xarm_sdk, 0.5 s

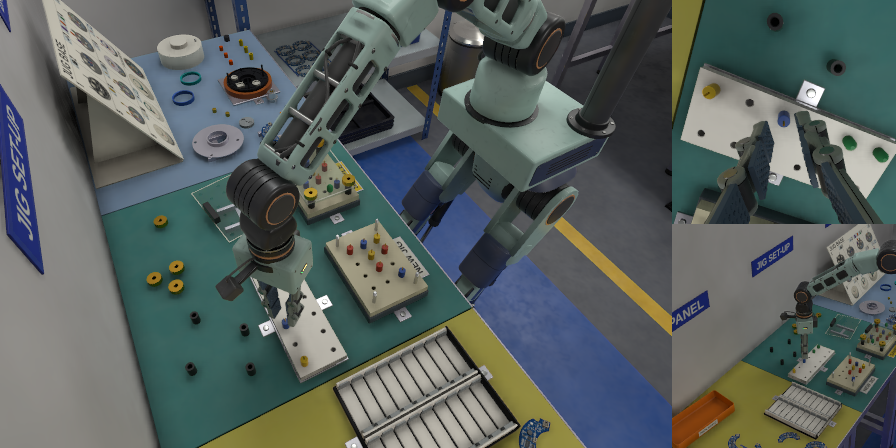R 609 151 72, 0 0 -100, 58 -82 0, 25. Base. Camera 725 527 756, -32 -56 -77, -87 49 0
arm.set_servo_cartesian([609.4, 151.0, 71.9, -179.8, 0.0, 35.1])
arm.set_gripper_position(151)
base.move(0.0, 0.0, 0.0)

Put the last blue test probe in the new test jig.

arm.set_servo_cartesian([609.9, 151.2, 56.7, -179.9, -0.1, 35.1])
base.move(-0.1, 0.2, 0.0)
